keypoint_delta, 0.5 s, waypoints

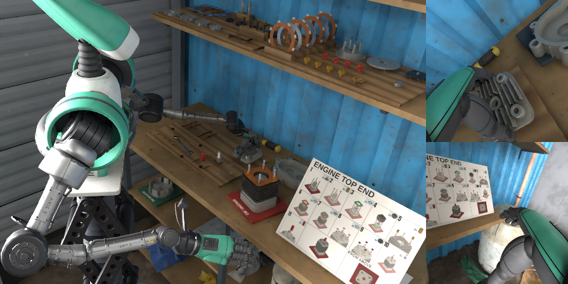R 98 872 825, 47 81 35, 88 -39 -27, 96, tips 15 -21 118, 21 115 119, 4 116 120, -12 116 116, -28 111 97. L 201 985 1535, 0 100 3, -75 2 -67, 96, tips 15 9 124, 21 -106 123, 4 -105 125, -13 -105 122, -28 -102 104. Base. Camera 1038, 2 52 85, 100 -5 0

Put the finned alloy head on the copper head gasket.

R499500499505498499497502501t500500500i500500500m500500499r500500500l500502499 L503420445508500507492501494t498463502i499520504m501510501r500506501l500500500 B500500500
